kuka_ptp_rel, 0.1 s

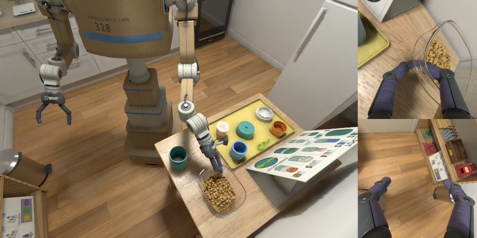R joints -15 20 -7 125 3 -72 88, 380 -340 137, 61 -13 -78, 19 -93 31, 106, tips 0 -62 146, 0 61 147. L joints 25 4 -1 62 37 -45 143, 545 463 84, 52 49 -70, 85 -18 50, 0, tips 0 6 145, 0 -7 146. Torso joints 580. Base. Camera 797 317 805, -57 -6 -82, -8 100 -2

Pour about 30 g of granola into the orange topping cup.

R: PTP_REL {A1 -0.01, A2 0.13, A3 -0.18, A4 -0.16, A5 0.18, A6 0.18, A7 0.04}
R: GRIP(106.1)
L: PTP_REL {A1 -0.85, A2 2.23, A3 -1.65, A4 5.51, A5 3.81, A6 -5.56, A7 -4.32}
SET_torso({t1 0.9})
